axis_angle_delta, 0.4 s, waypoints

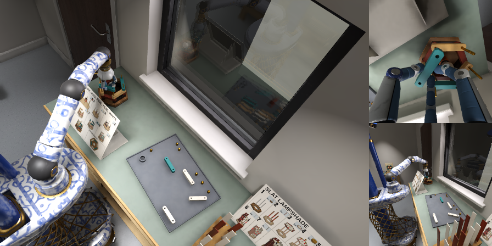R 588 318 165, 0 1 -100, 86 51 0, 21, tips 0 -23 146, 14 9 145, -14 9 145. Base. Camera 57 -612 1423, 47 30 -83, 71 -69 15

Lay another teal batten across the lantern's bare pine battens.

position: 0.0 0.0 -3.0; gripper: 0.6; thumb: 0.0 0.7 -0.2; index: 0.1 -0.4 0.0; middle: 0.0 -0.4 -0.1
